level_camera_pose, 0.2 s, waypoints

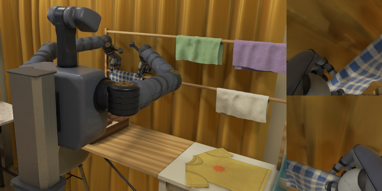R -6 343 1612, -37 88 30, 56 -5 83, 5, tips 15 32 125, 16 60 127, 6 44 71, -10 40 62, -21 39 56. L -167 341 1710, -16 97 17, -55 5 -83, 16, tips 15 -25 124, 15 -69 125, 6 -44 75, -10 -40 66, -21 -39 59. Base. Camera 680, 1 28 96, 100 -4 0
R499586653463588530556495583005t500500500i500500500m500500500r500500500l500500500 L458585677484597517445505417016t500500500i500500500m500500500r500500500l500500500 B500500500

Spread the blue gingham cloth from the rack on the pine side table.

R498586653463588530556495583000t501517495i502483494m500500497r500500497l501500499 L458586678484597517445505417015i499500500
